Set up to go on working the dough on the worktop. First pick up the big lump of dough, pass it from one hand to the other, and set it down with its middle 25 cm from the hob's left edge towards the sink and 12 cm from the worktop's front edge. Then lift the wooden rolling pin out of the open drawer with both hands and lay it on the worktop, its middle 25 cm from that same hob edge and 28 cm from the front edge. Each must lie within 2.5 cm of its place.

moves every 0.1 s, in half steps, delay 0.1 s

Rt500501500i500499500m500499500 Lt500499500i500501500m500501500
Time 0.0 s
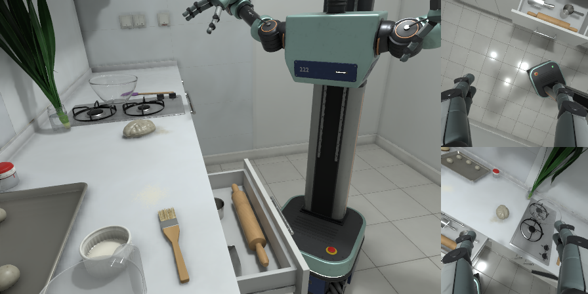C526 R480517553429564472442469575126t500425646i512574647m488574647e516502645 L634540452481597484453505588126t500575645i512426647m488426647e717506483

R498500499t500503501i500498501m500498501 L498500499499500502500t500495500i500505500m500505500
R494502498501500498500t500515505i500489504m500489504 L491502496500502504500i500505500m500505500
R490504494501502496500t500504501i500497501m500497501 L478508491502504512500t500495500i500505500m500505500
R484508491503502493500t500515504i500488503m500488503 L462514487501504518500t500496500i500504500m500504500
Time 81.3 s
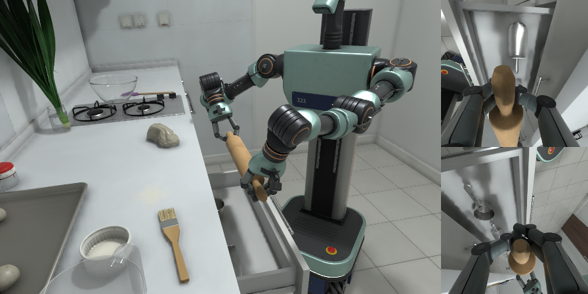C526 R503615506526581448596476511000t500503641i512506645m488510644e488608605 L514614420468591526406471485000t500494640i512490644m488489644e590576459

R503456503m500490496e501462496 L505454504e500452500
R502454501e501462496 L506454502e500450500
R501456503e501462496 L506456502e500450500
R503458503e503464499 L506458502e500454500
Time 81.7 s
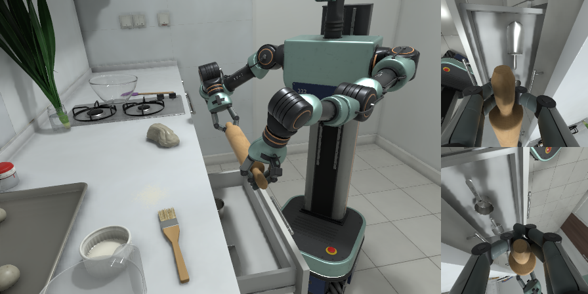C526 R502606506526581448596476511000t500503641i512506645m488509644e488598605 L514604420468591526406471486000t500494640i512490644m488489644e590566459

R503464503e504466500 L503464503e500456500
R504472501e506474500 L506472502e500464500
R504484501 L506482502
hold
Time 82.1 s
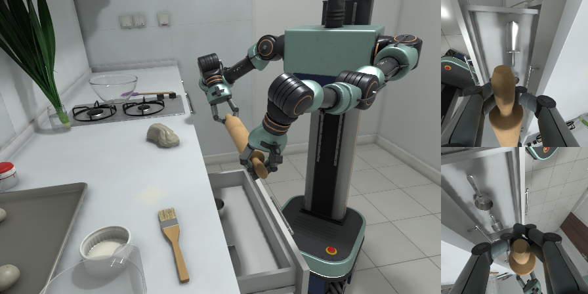C526 R503599506526581448596476511000t500503641i512506645m488509644e488590606 L514598420468591526405471486000t500494640i512490644m488489644e590559459

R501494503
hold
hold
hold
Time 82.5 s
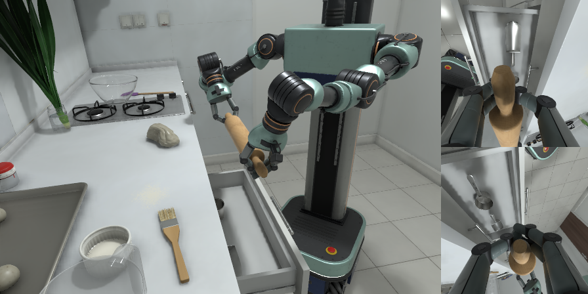C526 R502598506526581448596476511000t500503641i512506645m488509644e488589606 L514597420468591526406471485000t500494640i512490644m488489644e590558459

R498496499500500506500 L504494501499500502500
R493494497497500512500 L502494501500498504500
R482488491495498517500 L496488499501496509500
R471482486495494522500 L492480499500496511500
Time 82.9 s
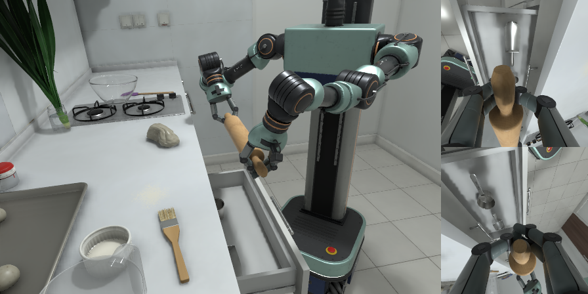C526 R501598505523582447597480511000t500503641i512506645m488509644e489591605 L514597420466590526406469485000t500494640i512490644m488489644e590559459

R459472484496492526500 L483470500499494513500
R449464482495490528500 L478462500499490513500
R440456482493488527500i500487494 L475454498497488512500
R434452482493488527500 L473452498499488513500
